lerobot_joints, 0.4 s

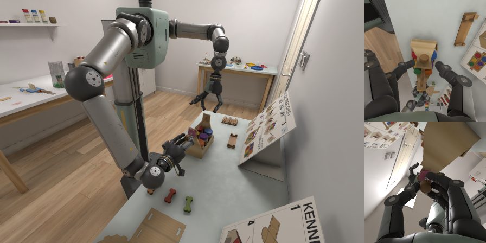R joints -11 73 -49 75 42 81 -55, 346 -398 137, 33 94 0, -78 27 -57, 21, tips 0 -20 145, 23 11 146, 0 19 147, -23 11 145. L joints 88 -2 -98 88 -68 3 -19, 429 -159 178, -8 -23 -97, 95 -32 0, 42, tips 0 31 145, 23 -101 131, 0 -29 147, -23 -102 129. Torso joints 822. Base. Camera 421 -958 566, -15 85 -51, 98 18 2
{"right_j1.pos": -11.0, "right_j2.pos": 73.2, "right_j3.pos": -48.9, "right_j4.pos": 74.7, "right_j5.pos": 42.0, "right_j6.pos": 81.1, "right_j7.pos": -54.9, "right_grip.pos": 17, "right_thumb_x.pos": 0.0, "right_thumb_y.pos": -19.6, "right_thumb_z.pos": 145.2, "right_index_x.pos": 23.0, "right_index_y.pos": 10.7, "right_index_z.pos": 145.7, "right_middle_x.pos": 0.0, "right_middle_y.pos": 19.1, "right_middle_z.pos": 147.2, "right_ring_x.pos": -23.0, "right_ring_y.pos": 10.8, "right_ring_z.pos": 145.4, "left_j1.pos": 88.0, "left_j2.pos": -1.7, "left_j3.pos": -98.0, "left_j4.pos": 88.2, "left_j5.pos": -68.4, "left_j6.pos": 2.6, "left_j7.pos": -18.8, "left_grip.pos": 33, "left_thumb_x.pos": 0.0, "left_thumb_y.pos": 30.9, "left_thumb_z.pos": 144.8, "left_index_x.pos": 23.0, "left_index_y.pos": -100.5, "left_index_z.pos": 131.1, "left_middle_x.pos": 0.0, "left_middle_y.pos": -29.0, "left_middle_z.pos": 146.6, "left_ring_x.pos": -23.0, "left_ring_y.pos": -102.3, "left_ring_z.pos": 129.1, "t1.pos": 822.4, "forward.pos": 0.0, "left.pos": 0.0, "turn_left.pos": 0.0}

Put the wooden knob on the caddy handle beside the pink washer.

{"right_j1.pos": -11.0, "right_j2.pos": 73.2, "right_j3.pos": -49.0, "right_j4.pos": 74.8, "right_j5.pos": 42.0, "right_j6.pos": 81.0, "right_j7.pos": -54.9, "right_grip.pos": 4, "right_thumb_x.pos": 0.0, "right_thumb_y.pos": -13.7, "right_thumb_z.pos": 143.2, "right_index_x.pos": 23.0, "right_index_y.pos": 11.2, "right_index_z.pos": 145.8, "right_middle_x.pos": 0.0, "right_middle_y.pos": 9.9, "right_middle_z.pos": 144.4, "right_ring_x.pos": -23.0, "right_ring_y.pos": 11.8, "right_ring_z.pos": 145.4, "left_j1.pos": 85.1, "left_j2.pos": -3.5, "left_j3.pos": -100.1, "left_j4.pos": 85.6, "left_j5.pos": -66.1, "left_j6.pos": 1.0, "left_j7.pos": -20.5, "left_grip.pos": 16, "left_thumb_x.pos": 0.0, "left_thumb_y.pos": 21.9, "left_thumb_z.pos": 143.8, "left_index_x.pos": 23.0, "left_index_y.pos": -103.2, "left_index_z.pos": 128.5, "left_middle_x.pos": 0.0, "left_middle_y.pos": -17.6, "left_middle_z.pos": 144.7, "left_ring_x.pos": -23.0, "left_ring_y.pos": -102.3, "left_ring_z.pos": 130.1, "t1.pos": 822.4, "forward.pos": 0.0, "left.pos": 0.1, "turn_left.pos": 0.0}
